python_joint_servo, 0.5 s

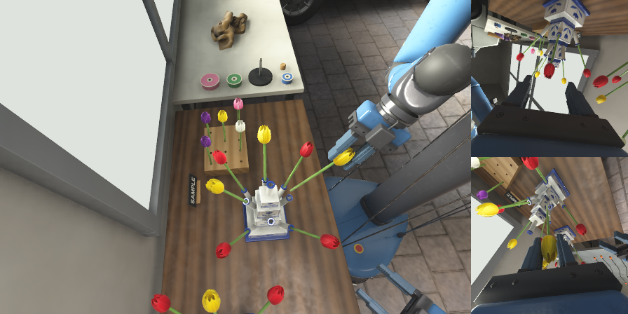R joints -40 -5 141 -18 -108 -17, 394 -43 1154, 53 5 -85, -62 70 -35, 30. L joints 38 -3 80 77 -104 -105, 406 204 994, 35 -92 -15, 93 36 -4, 67. Torso joints 840. Base. Camera 665 121 1618, -11 -48 -87, -94 33 -7
right.servo_j([-0.691, -0.084, 2.459, -0.322, -1.878, -0.296])
right.gripper.move(0.030)
left.servo_j([0.665, -0.059, 1.388, 1.346, -1.823, -1.826])
left.gripper.move(0.067)
torso.move(0.840)
base.move(0.000, 0.000, 0.000)

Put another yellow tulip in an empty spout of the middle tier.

right.servo_j([-0.727, -0.083, 2.453, -0.331, -1.854, -0.267])
right.gripper.move(0.028)
left.servo_j([0.665, -0.059, 1.387, 1.346, -1.823, -1.827])
